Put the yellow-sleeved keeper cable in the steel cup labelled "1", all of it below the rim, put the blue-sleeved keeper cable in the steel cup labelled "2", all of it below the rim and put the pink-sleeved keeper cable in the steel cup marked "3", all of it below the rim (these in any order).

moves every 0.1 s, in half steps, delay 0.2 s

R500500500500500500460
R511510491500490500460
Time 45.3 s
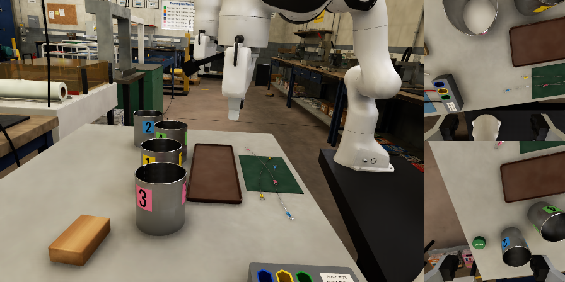C519 R497530507500600500482500402080e614459525 L515535385500600500518500598080e626449353

R531524475500476500460
R553542455500460500460
R568556440500444500470
R579564433500436500500
R581566432500436500500
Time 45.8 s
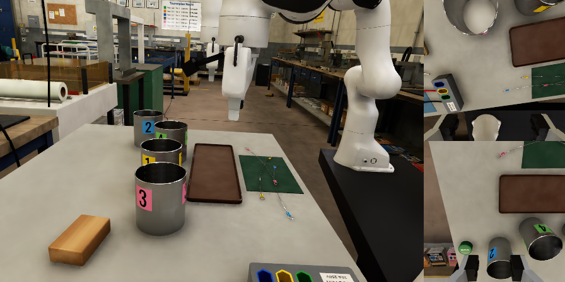C519 R505537500500600500506500400025e618457525 L515535385500600500518500598080e626449353

R581566432500436500500
R581568432500436500500
R581570432500436500500
R579570433500438500500
R579572433498438500500
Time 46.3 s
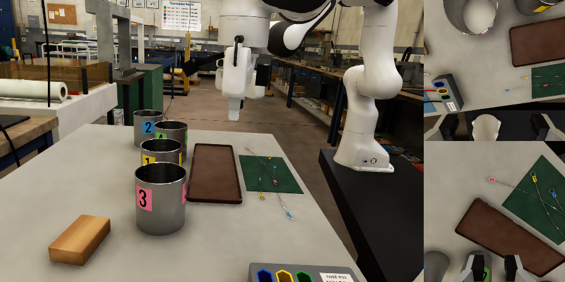C519 R527555481500600500564500423022e627454522 L515535385500600500518500598080e626449353

R579572433498438500500
R575570437500442500500
R568566442500446500500
R557554453498456500500
R539538468498470500500
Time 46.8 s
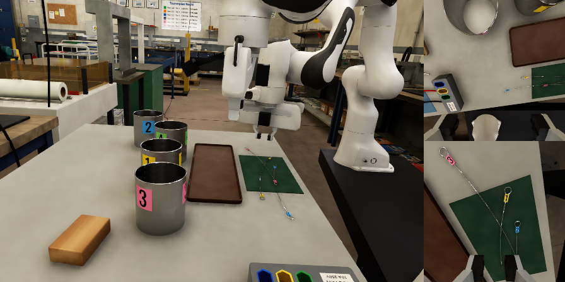C519 R550577461500600500597500477022e626455516 L515535385500600500518500598080e626449353

R522520482500484500500
R507508493500494500500
R500500498
hold
R500500500500500500493
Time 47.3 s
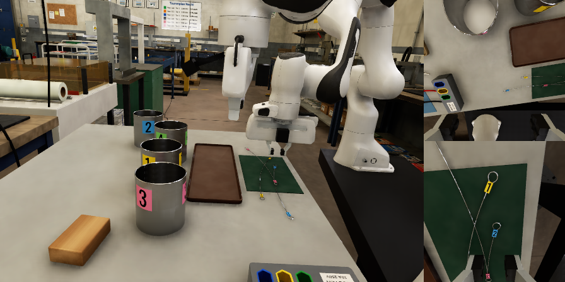C519 R556582457500600500600500493022e624456514 L515535385500600500518500598080e626449353

R500508500500510500500
R500522500500524500500
R500532500500528498500
R500534498500522500500
R500532498500514500500
R500528500
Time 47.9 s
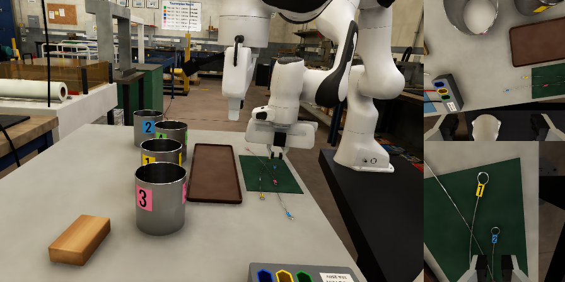C519 R556587457501600500597500476015e620458513 L515535385500600500518500598080e626449353

R500520500
R500512500
R500508500
R500506500
R500506500
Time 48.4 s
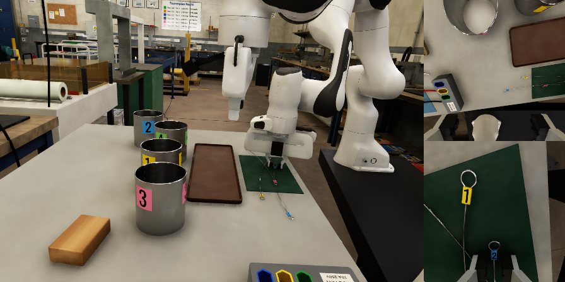C519 R556593456501600500596500472015e616460511 L515535385500600500518500598080e626449353

R500506500
R502508500
R502508500500500500500
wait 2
R502504500
R502500500500500500485
R502498500
R500498500
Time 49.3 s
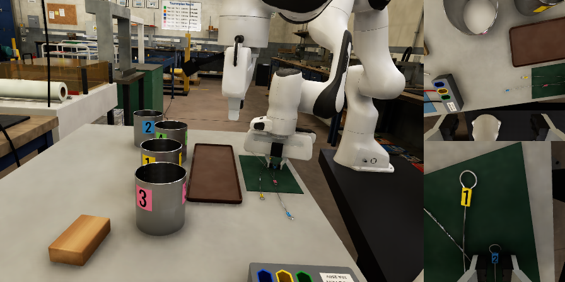C519 R556593456500600500596500472015e616461511 L515535385500600500518500598080e626449353

hold
hold
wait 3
R498494500
R496486500
R494474501
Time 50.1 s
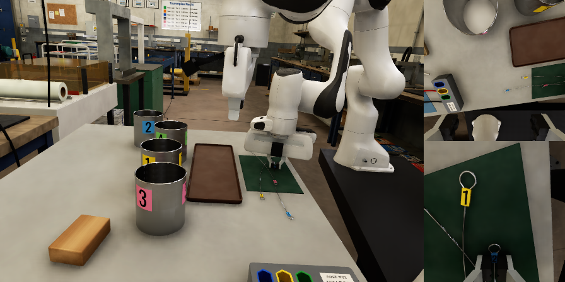C519 R556593456500600500596500472006e616460511 L515535385500600500518500598080e626449353

R490462503
R485446505
R479430506
R475416510
R468404515
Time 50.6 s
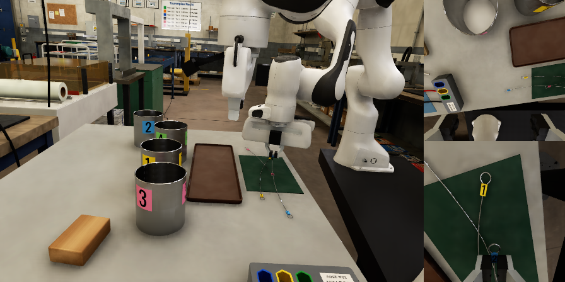C519 R552580457500600500596500472006e624456514 L515535385500600500518500598080e626449353

R462394518
R457390526
R452392533
R448394541
R441400548
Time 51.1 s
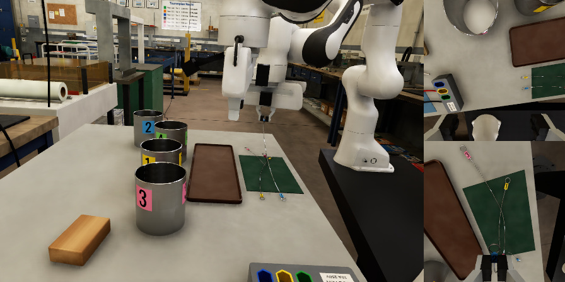C519 R542552464500600500596500473006e636452519 L515535385500600500518500598080e626449353

R436406556
R431416564
R429422567
R427432571
R424440573
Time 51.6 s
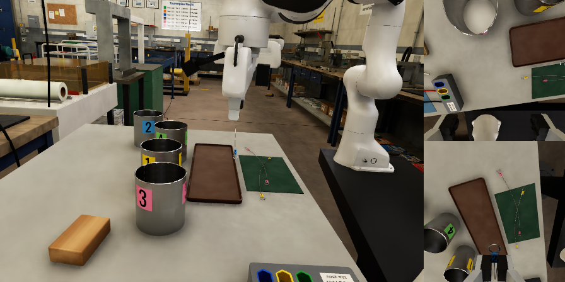C519 R526529478500600500596500473006e636451522 L515535385500600500518500598080e626449353

R420450577
R418458574
R416468576
R416476576
R414486576
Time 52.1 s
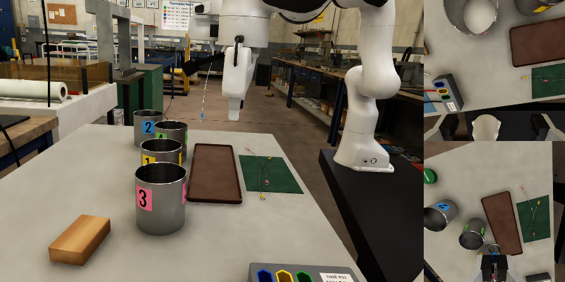C519 R505514498500600500596500473006e624455524 L515535385500600500518500598080e626449353

R413494572500502502500
R413498572500502504500
R413502572501500508500
R415504568501500512500
R419506562501500512500
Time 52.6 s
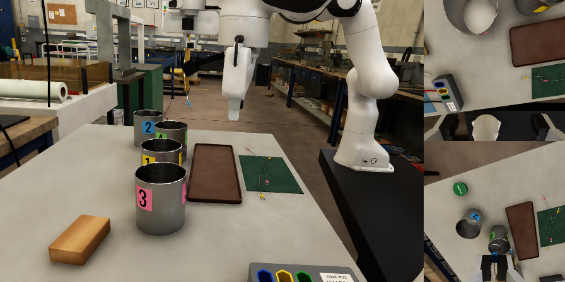C519 R482510519499600499596501472006e603466528 L515535385500600500518500598080e626449353

R428504557501500514500
R437506550500500516500
R448502541502500516500
R457502532503500514500
R468502523501502512500
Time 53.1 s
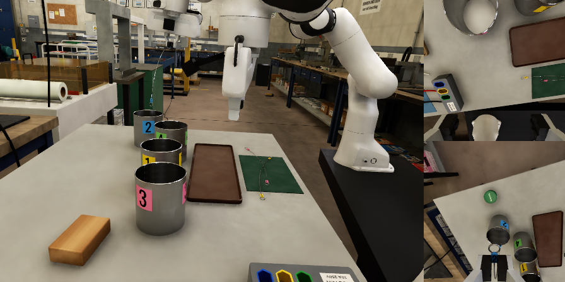C519 R461511536485599500595515473006e586485533 L515535385500600500518500598080e626449353

R478502516499502510500
R487500509499500506500
R492500503
hold
hold
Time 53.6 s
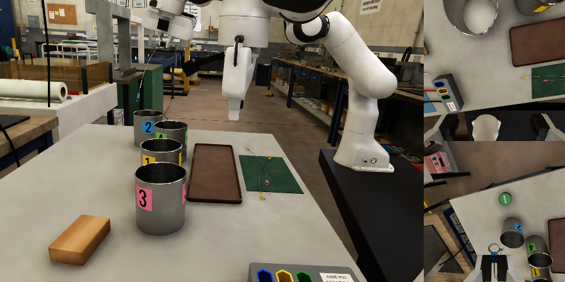C519 R456511540478598501594521472006e584488535 L515535385500600500518500598080e626449353

hold
hold
hold
hold
hold
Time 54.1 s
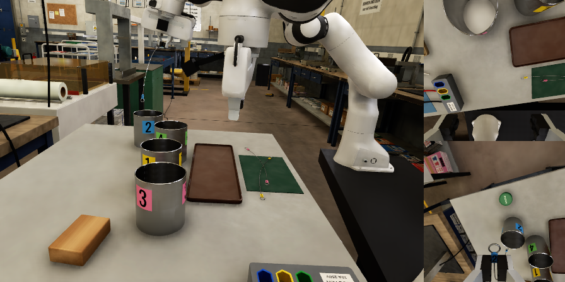C519 R455511540478598501594521472006e583489535 L515535385500600500518500598080e626449353

hold
hold
hold
hold
hold
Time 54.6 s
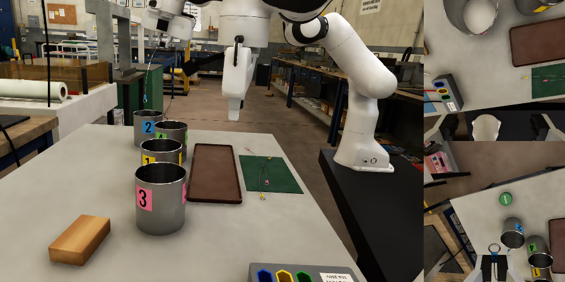C519 R455511540478598501594521472006e583489535 L515535385500600500518500598080e626449353

hold
hold
hold
hold
hold
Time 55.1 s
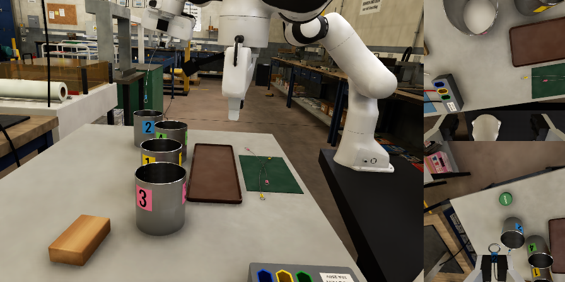C519 R455511540478598501594521472006e583489535 L515535385500600500518500598080e626449353

R514528501501498494500
R524562502501498486500
R524594500500496480500
R518614498500492478500
R513622493500486480500
R503614488500480484500
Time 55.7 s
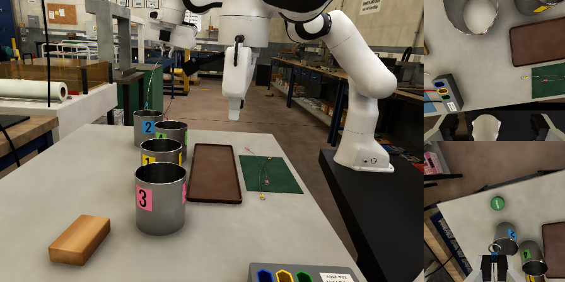C519 R460527540489599501596511475006e584487535 L515535385500600500518500598080e626449353

R494598483501474490500
R488580479500468496500
R482548462500464502500
R481528444500460504500
R487520432502454502500
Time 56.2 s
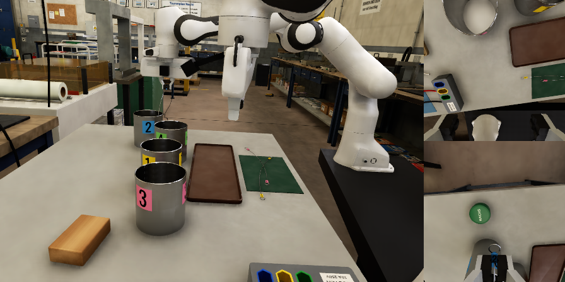C519 R459553536500600500600500499006e579498534 L515535385500600500518500598080e626449353

R495516431502450502500
R500516440500448500500
R499512450500446500500
R488512461502442504500
R477514468503440510500
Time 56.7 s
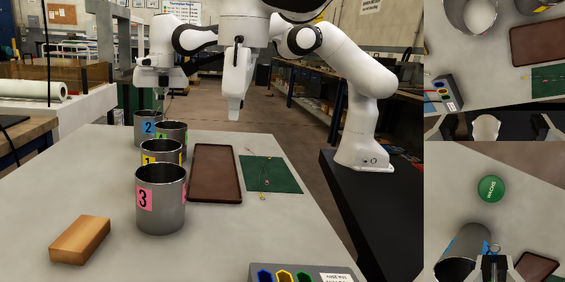C519 R457558520498600500591502541006e577501529 L515535385500600500518500598080e626449353

R467512465502436516500
R462510454504434519500
R467512450508436517500
R476516453511440515500
R486522462509446511500 L500500500
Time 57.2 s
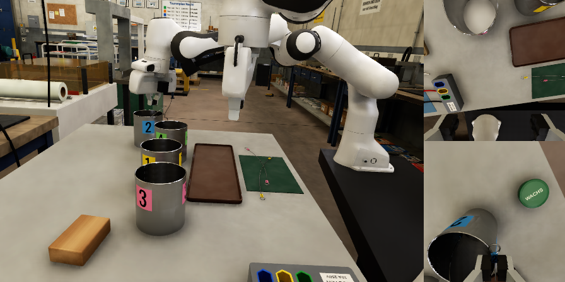C519 R450561509488599499551507586006e575507526 L515535385500600500518500598080e626449353

R491528469509450507500
R497538474508456503500
R500542478506464501500
R501538488506474501500
R499528492504482500510
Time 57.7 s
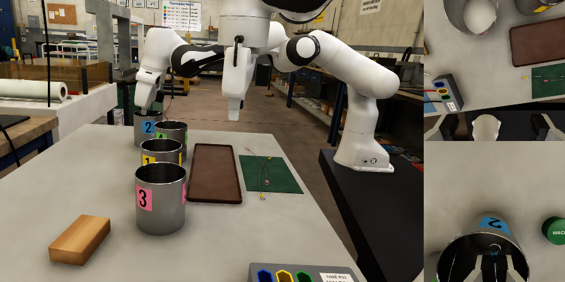C519 R446568499480598500500500600006e574512523 L515535385500600500518500598080e626449353

R500512496502490500506
hold
R500498502
hold
hold
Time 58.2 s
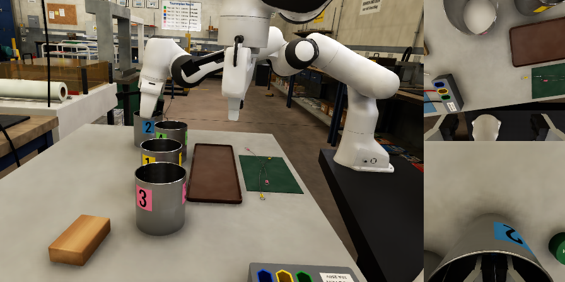C519 R446574497480598500485497599012e574514522 L515535385500600500518500598080e626449353

R500500500
hold
hold
hold
hold
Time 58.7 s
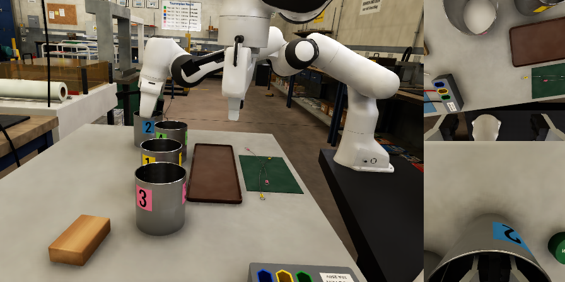C519 R446574497480598500485497599012e574515522 L515535385500600500518500598080e626449353

hold
R500500500500500500488
hold
hold
hold
